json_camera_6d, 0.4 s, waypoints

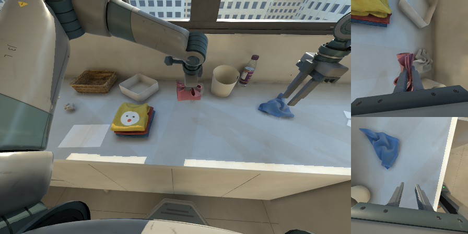R 489 -77 504, 0 67 74, -10 74 -67, 40. L 62 -155 603, 2 17 98, -1 -99 17, 14. Base. Head 6 48. Camera 526, 0 -67 -74
{"right": {"position": [0.489, -0.077, 0.504], "rotation": [0.995, 0.072, -0.064, -0.097, 0.735, -0.671], "gripper": 0.040}, "left": {"position": [0.062, -0.155, 0.603], "rotation": [-1.000, 0.016, 0.017, -0.013, -0.985, 0.172], "gripper": 0.014}, "base": [0.000, 0.000, 0.000], "head": [0.100, 0.829]}

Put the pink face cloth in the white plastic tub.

{"right": {"position": [0.489, -0.077, 0.504], "rotation": [0.995, 0.072, -0.064, -0.097, 0.735, -0.671], "gripper": 0.040}, "left": {"position": [-0.001, -0.203, 0.594], "rotation": [-0.889, 0.442, -0.118, -0.457, -0.848, 0.268], "gripper": 0.012}, "base": [0.000, 0.000, 0.000], "head": [0.100, 0.829]}
